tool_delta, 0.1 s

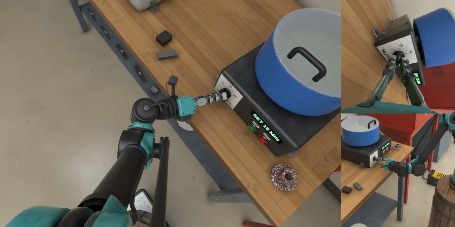R 188 619 316, 92 19 34, 34 -83 -44, 12. Camera 1562, 5 92 38, 100 -5 0

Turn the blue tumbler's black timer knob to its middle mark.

R499501500507500520488
